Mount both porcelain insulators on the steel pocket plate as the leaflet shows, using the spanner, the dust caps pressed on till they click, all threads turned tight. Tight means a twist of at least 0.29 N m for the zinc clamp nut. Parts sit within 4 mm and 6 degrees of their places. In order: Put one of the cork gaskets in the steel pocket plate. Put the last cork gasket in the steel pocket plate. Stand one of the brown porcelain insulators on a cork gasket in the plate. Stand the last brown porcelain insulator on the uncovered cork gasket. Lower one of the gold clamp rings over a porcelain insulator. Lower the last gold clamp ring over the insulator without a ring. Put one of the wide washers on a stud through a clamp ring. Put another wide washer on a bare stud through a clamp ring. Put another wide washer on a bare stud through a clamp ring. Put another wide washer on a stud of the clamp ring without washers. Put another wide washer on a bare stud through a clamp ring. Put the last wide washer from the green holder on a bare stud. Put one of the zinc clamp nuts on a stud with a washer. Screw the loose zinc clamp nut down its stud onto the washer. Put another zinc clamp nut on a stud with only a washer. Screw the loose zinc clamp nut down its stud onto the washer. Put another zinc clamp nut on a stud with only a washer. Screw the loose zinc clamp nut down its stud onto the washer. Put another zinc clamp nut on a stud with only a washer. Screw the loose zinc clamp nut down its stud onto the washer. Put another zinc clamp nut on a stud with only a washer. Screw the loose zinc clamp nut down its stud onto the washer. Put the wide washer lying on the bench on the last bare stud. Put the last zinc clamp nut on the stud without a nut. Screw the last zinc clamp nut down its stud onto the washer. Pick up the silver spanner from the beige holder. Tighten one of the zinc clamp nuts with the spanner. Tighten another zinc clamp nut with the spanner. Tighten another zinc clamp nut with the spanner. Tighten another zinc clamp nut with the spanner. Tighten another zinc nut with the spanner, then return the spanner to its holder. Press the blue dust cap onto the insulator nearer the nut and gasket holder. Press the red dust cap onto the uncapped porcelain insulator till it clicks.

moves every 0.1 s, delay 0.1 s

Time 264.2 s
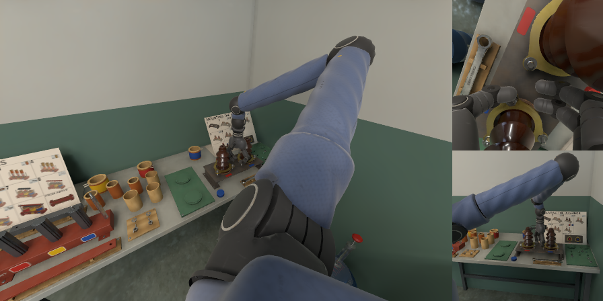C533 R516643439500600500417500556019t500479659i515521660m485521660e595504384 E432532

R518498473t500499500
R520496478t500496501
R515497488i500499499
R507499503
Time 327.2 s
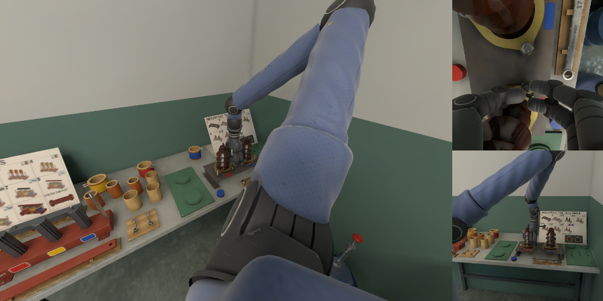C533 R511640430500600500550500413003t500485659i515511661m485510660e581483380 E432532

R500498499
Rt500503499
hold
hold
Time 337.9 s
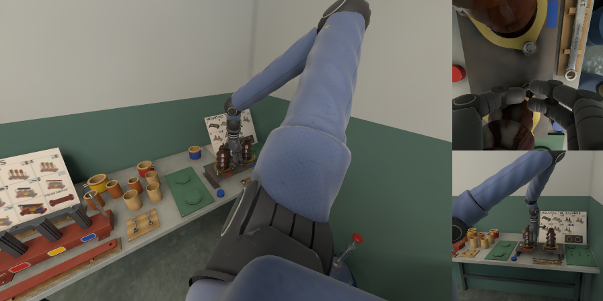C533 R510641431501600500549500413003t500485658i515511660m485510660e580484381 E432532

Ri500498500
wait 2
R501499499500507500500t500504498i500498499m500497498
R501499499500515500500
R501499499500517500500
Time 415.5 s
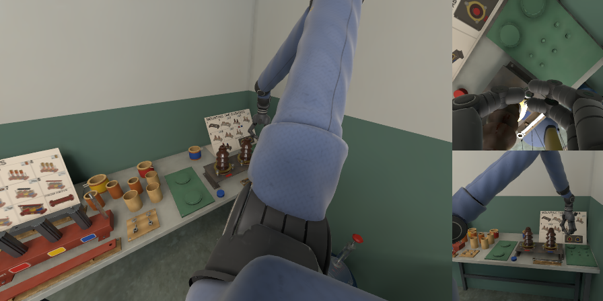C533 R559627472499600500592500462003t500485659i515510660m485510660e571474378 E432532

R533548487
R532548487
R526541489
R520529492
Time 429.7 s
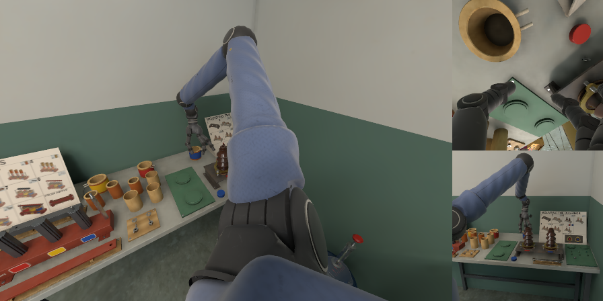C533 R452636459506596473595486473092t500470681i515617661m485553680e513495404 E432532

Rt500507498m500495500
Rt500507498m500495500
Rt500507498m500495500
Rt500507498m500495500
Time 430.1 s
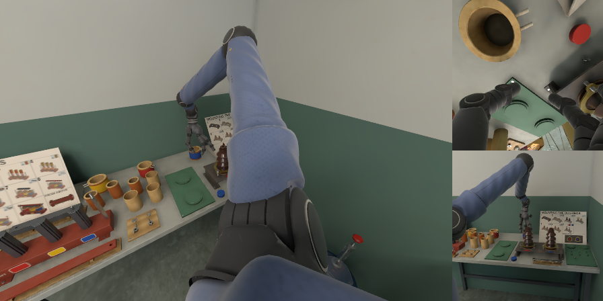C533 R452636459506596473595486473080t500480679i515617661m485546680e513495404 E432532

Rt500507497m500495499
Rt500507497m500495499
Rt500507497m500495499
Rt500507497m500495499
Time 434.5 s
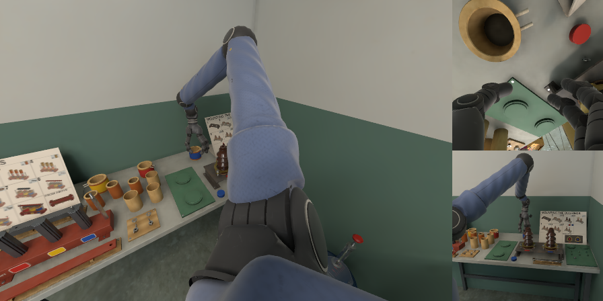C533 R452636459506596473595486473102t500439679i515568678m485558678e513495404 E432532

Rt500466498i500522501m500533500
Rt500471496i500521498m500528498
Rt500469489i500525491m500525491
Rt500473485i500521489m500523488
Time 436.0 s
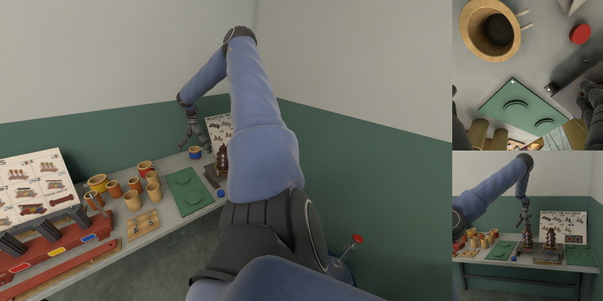C533 R452636459506596473595486473152t500381657i515592675m485593674e513495404 E432532

Ri500495502m500495502
Ri500495502m500495502
Ri500495502m500495502
Ri500495502m500495502
R501497499500503500500i500495502m500495502
R501495499501507500500i500495502m500495502
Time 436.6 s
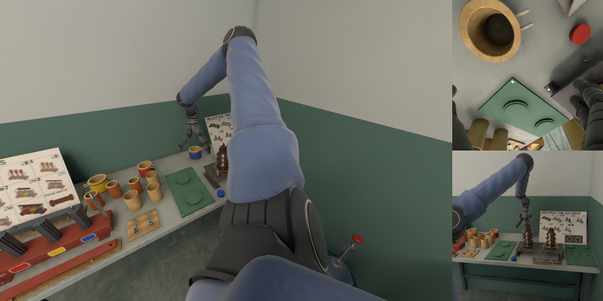C533 R452636459505596473594486470152t500381658i515584678m485584678e513495404 E432532

R501494498502512501500i500495502m500495502
R501493498502517501500i500495502m500495502
R501492498502519501500i500495501m500495501
R500491497503519500500i500495501m500495501
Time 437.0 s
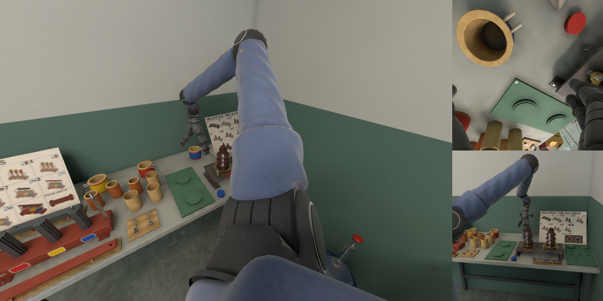C533 R451633459498597476584489447152t500381658i515578680m485578680e525498406 E432532

R499491497503519500500i500495501m500495501
R499492498503519500500i500495501m500495501
R501493498502518500500i500495501m500495501
R500492498502518500500i500495501m500495501
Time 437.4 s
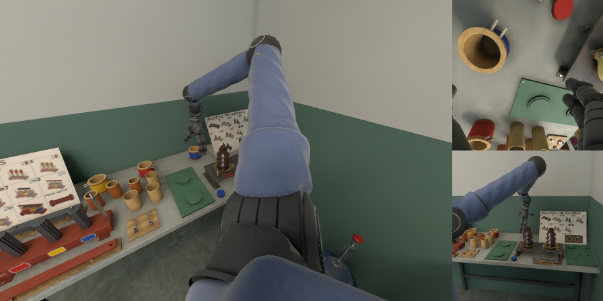C533 R451631459492598481568491427152t500381658i515573681m485573681e537502406 E432532

R500492497503519499500i500495501m500495501
R500491497503519499500i500495501m500495501
R500492497502518499500i500495501m500495501
R500492498502518499500i500495501m500495501
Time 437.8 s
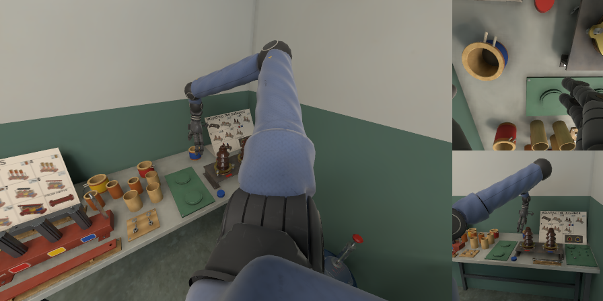C533 R450627458488599489540494408152t500381657i515566682m485567682e546505407 E432532

R499493498502518499500i500495501m500495501
R499492497502518499500i500495501m500495501
R499492497502519498500i500495501m500495501
R500492497502519498500i500495501m500495501
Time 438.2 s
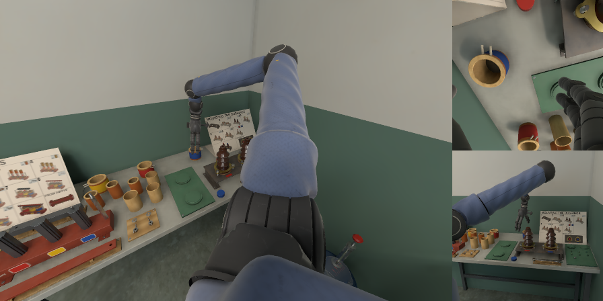C533 R449625458488599495511497401152t500381657i515561684m485561683e551508406 E432532

R500493497502518498500i500495501m500495501
R499492498502518498500i500495501m500495501
R499492498502519498500i500495500m500495500
R499492497502519497500i500495500m500495500
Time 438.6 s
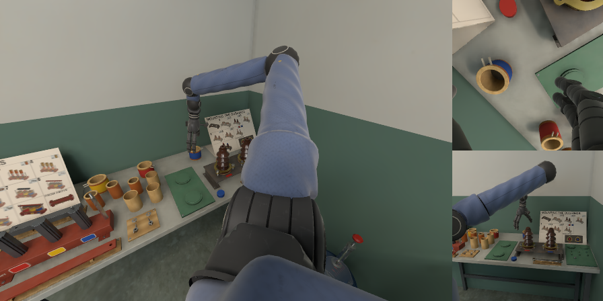C533 R449622458490599501486500401152t500381657i515556684m485556684e552508406 E432532

R499493497501518497500i500495500m500495500
R499493498501518498500i500495500m500495500
R500494498501519498500i500495500m500495500
R500494497501519497500i500495500m500495500
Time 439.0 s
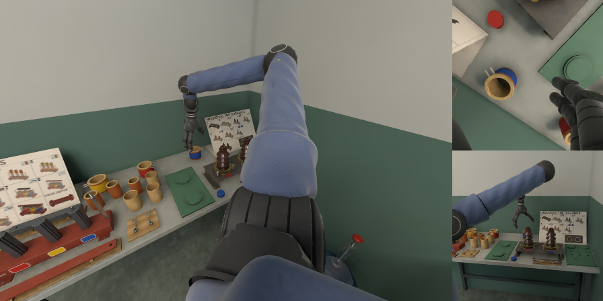C533 R449620458495600505458502409146t500381657i515550684m485550684e549507407 E432532

R500495497500518497500i500495500m500495500e481484497
R500495498500518497500i500495500m500495500e481481496
R500494498500518497500i500495500m500495500e484490499
R501495498500518498500i500495500m500495500e486496501
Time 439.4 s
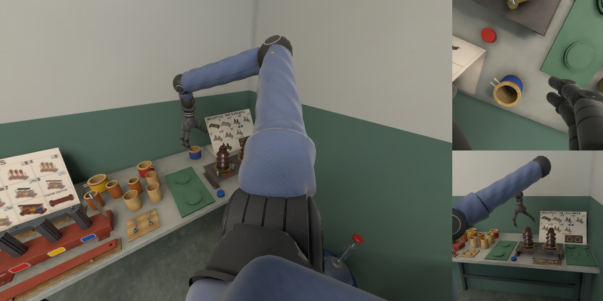C533 R449619457501600506434505425141t500381657i515544684m485544684e543500405 E432532

R501496499500519498500i500495500m500495500e481488497
R501496498500519497500i500495500m500495500e479486496
R501496497500518497500i500495500m500495500e481494500
R503497498500517496500i500495500m500495500e482497501
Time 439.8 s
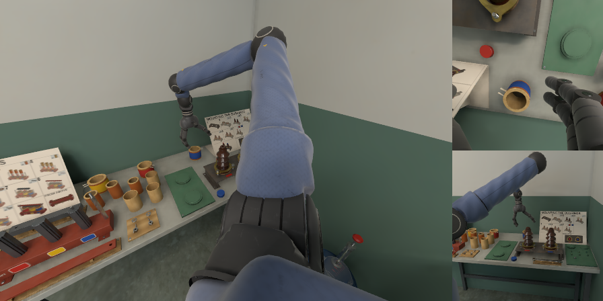C533 R449617457507600505415509448135t500381657i515538684m485539684e536495404 E432532

R506499497500516494500i500495500m500495500e473491498
R508501497500516492500i500495499m500495499e464485495
R511504496500515490500i500495499m500495499e462489497
R514508496500514490500i500495499m500495499e463494498
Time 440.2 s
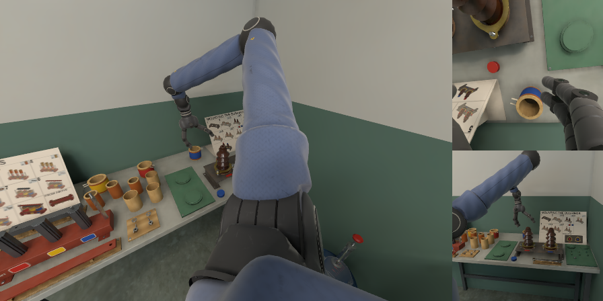C533 R453619456519598502406519470129t500381657i515533684m485533683e523489402 E432532

R516512498499514490500i500495499m500495499e462497498
R517513498498514491500i500495499m500495499e464503501
R516513497498514491500i500495499m500495499e464505501
R517513497497514491500i500495499m500495499e461506500
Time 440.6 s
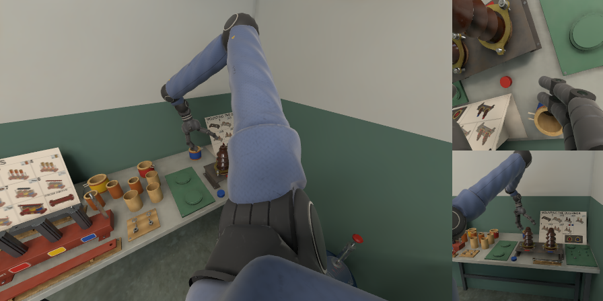C533 R462626455535594493406534493123t500381657i515526682m485526682e509488400 E432532

R516512497497514491500i500495499m500495499e465512503
R516513498497514491500i500495499m500495499e469520507
R518514498496514492500i500495499m500495499e466520506
R518514499495514492500i500495499m500495499e462519503
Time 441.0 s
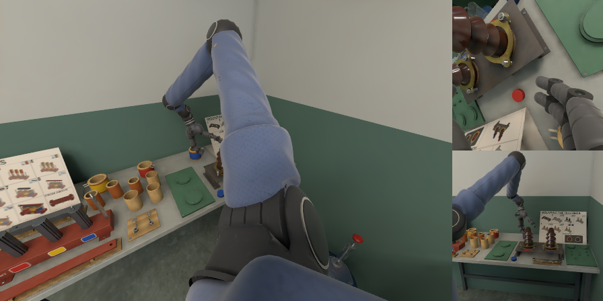C533 R469632455543588481411545509118t500381657i515521681m485521681e496493401 E432532

R516512498495514492500i500495499m500495499e463523504
R517513498494514493500i500495499m500495499e465527505
R517513498494514493500i500495499m500495499e463530504
R516512498494513494500i500495499m500495499e466532505
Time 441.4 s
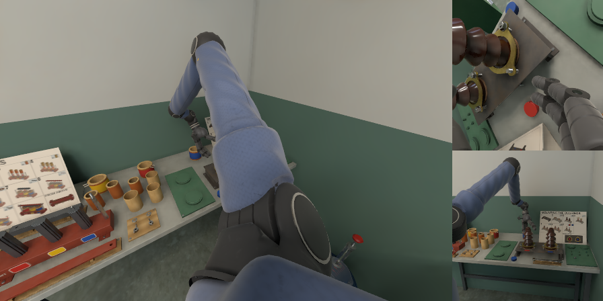C533 R477638454547580461422558525111t500381657i515515680m485515680e482501402 E432532

R513510498495510495500i500496499m500495499e473530504
R509505499497507497500m500496499e478522502
R505501498i500499499m500498499
hold
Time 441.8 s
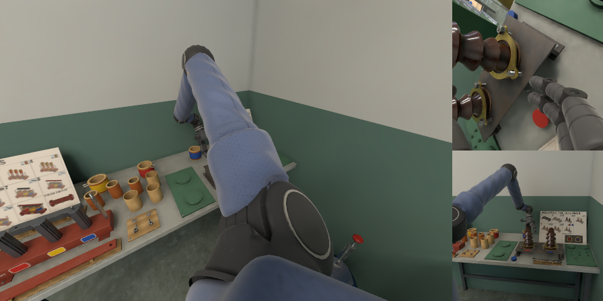C533 R480641454546576454427561529108t500381657i515512679m485511679e476507403 E432532

Ri500499499
R501499499
hold
hold
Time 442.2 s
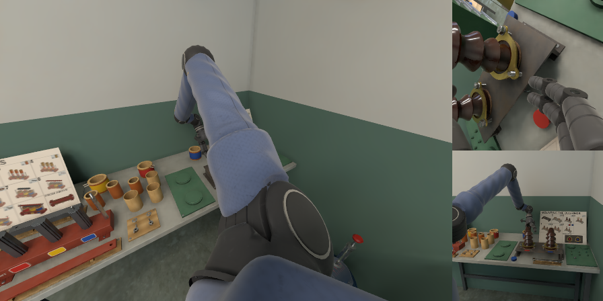C533 R480641454546576454427561529107t500381657i515511678m485511678e476508403 E432532

R501500498
R501503498
R502508499
R502512499
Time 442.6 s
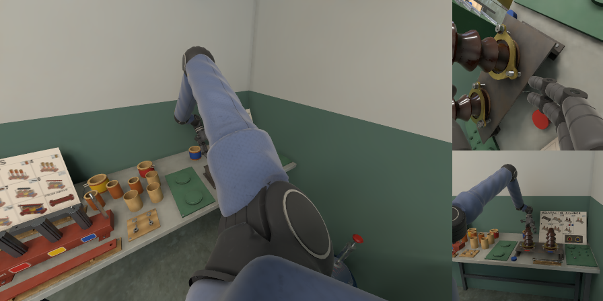C533 R481644454546576454427562529107t500381657i515511678m485511678e476509404 E432532

R502513499
R502512499500500500500
R504511498
R505511496
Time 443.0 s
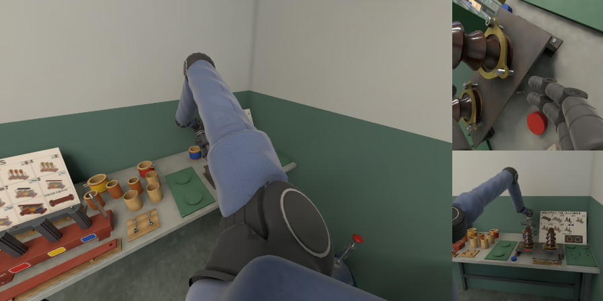C533 R482651454546576454427562529107t500381657i515511678m485511678e477514406 E432532

R507508494
R508506493
R508504492
R508503492
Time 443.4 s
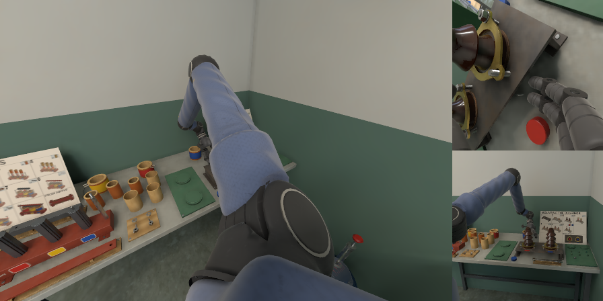C533 R485654451546576454427562529107t500381657i515511678m485511678e482514407 E432532

R508501494
R508500494
R508499494
R508499495
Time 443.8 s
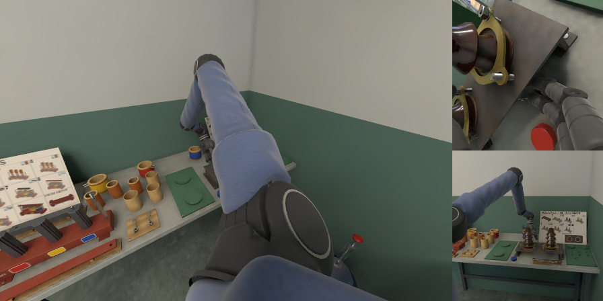C533 R488655449546576454427562529107t500381657i515511678m485511678e486513408 E432532

R508499494
R508499494
R508499495
R508499495
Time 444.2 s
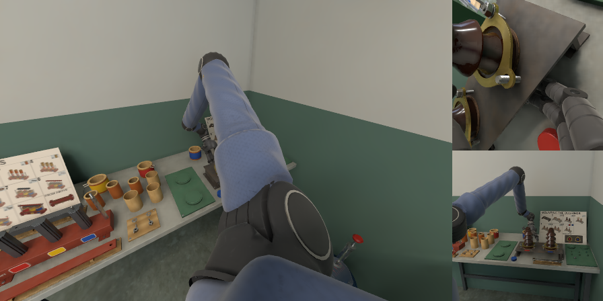C533 R491655448546576454427562529107t500381657i515511678m485511678e490512409 E432532

R507499495
R506499496
R505499499
R505498501
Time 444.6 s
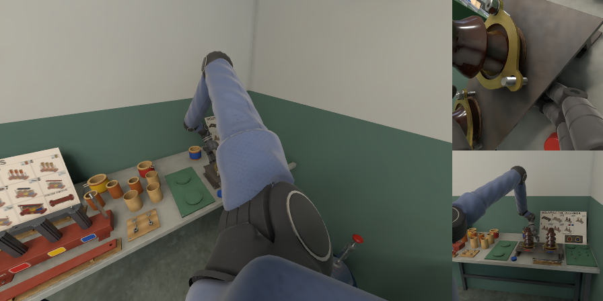C533 R494656447546576454427562529107t500381657i515511678m485511678e493512409 E432532

R504498501
R502498501
R502498502
R502498502
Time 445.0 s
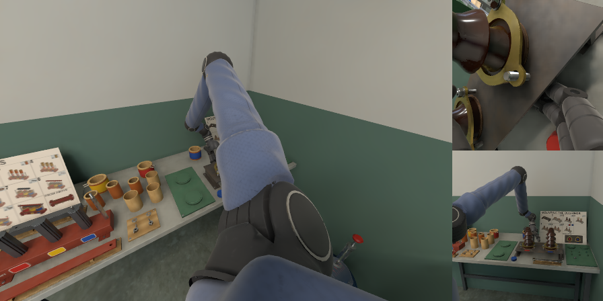C533 R495656448546576454427562529107t500381657i515511678m485511678e493512409 E432532

R501498501
R501498501
hold
R501498500
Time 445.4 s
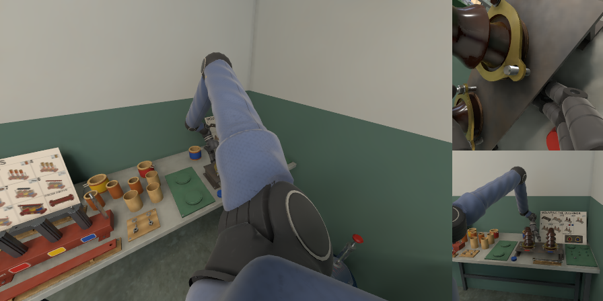C533 R495656449546576454427562529107t500381657i515511678m485511678e492513409 E432532

hold
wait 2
R499498499
R497498500
R494498501
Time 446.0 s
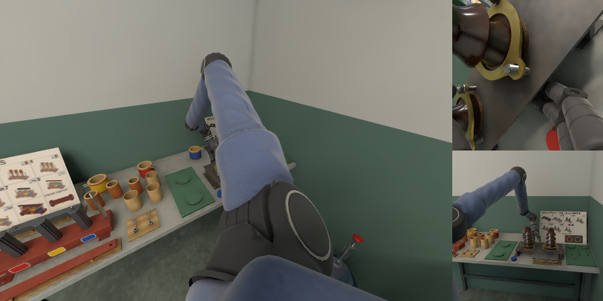C533 R494656450546576454427562529107t500381657i515511678m485511678e491513409 E432532

R492497501
R491497501
R491497502
R491497502
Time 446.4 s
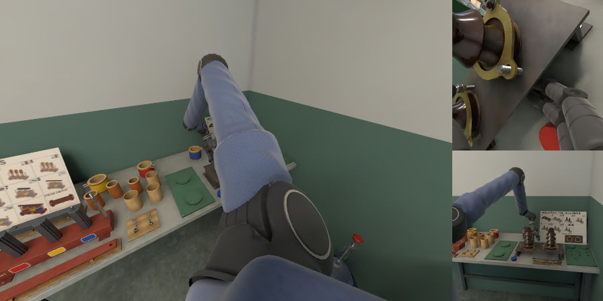C533 R490655451546576454427562529107t500381657i515511678m485511678e487514409 E432532

R491497503
R490497504
R489497505
R489497506
